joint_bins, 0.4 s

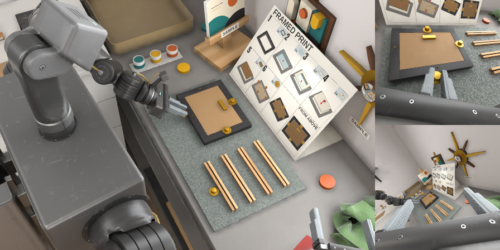R joints -23 75 23 119 -23 29 -92, 471 -363 339, 55 82 -14, 77 -57 -27, 110. L joints 43 65 -95 125 12 -37 -118, 460 252 59, 69 -39 -61, -49 -87 1, 15. Torso joints 754. Base. Camera 4 -521 1165, 32 51 -80, 85 -52 0

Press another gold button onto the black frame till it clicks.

128 128 128 128 128 128 128 255 135 118 131 120 116 125 138 0 128 128 128 128
